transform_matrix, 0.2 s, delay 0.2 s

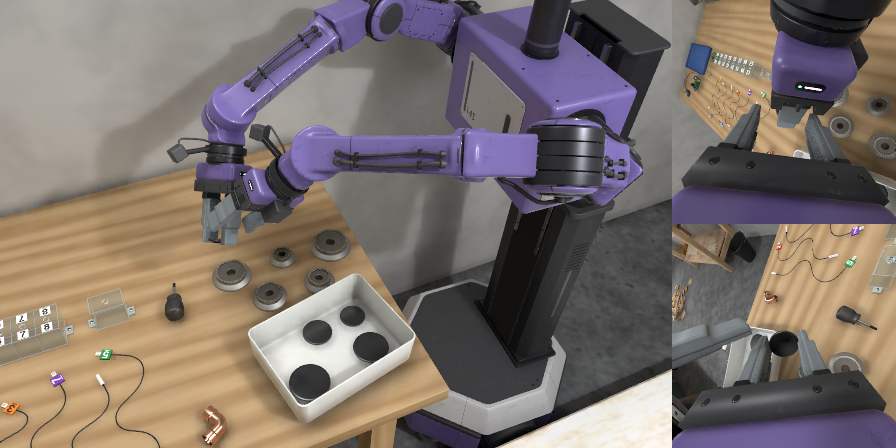R 683 90 203, 30 61 -73, 56 -73 -39, 39. L 658 103 243, 63 -28 -73, -78 -26 -57, 64. Camera 739 834 958, -24 -66 -71, -94 33 0
right matrix: 0.772 0.558 0.303 0.683 0.290 -0.735 0.613 0.090 0.565 -0.386 -0.730 0.203; gripper: 0.039
left matrix: 0.031 -0.777 0.628 0.658 -0.926 -0.259 -0.275 0.103 0.377 -0.573 -0.727 0.243; gripper: 0.064

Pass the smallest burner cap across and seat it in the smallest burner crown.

right matrix: 0.713 0.678 0.178 0.641 0.547 -0.697 0.464 0.050 0.439 -0.234 -0.868 0.157; gripper: 0.029
left matrix: 0.031 -0.777 0.628 0.631 -0.926 -0.260 -0.276 0.135 0.377 -0.573 -0.728 0.269
